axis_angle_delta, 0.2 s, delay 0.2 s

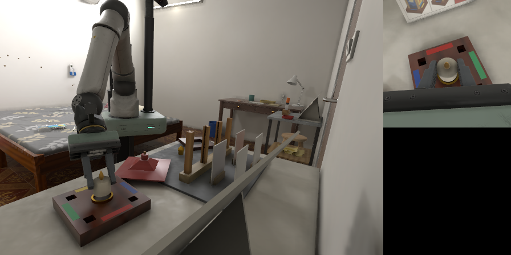R 681 -141 74, 74 10 -66, 14 -99 0, 36. Base. Camera 1138 -149 320, -87 44 -25, 43 90 7

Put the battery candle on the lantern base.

position: 0.0 0.0 -0.9; gripper: 2.6
base: 0.0 0.0 0.0
